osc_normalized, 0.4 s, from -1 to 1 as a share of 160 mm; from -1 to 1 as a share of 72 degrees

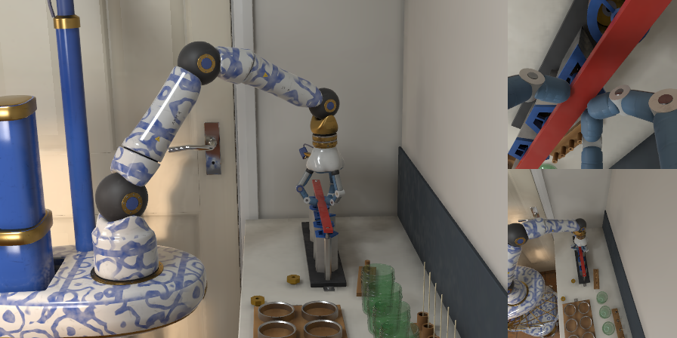R 519 220 125, 2 0 -100, 100 4 2, 13, tips 0 -28 131, 1 4 130, -10 5 129. Base. Camera 361 -1640 720, -1 97 -26, 100 0 -3

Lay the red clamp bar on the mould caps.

[-0.003, 0.000, -0.061, 0.000, 0.000, 0.000, 1.00, 0.000, 0.000, 0.000, 0.000, 0.000, 0.000, 0.000, 0.000, 0.000, 0.000, 0.000, 0.000]
